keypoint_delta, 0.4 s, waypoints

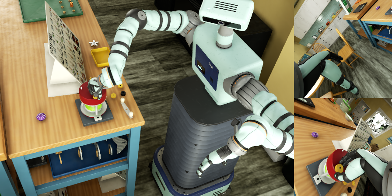R -139 1032 973, 0 100 0, -65 0 76, 28, tips 12 19 104, 20 60 105, 5 60 105. L 288 940 582, 0 100 0, 91 0 40, 81, tips 13 10 103, 18 -89 104, 3 -90 105. Base. Camera 1188, 6 73 68, 100 -8 0

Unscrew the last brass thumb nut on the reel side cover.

R500502500494501509508501492t500506500i500496500m500493500 L501500500 B500500500
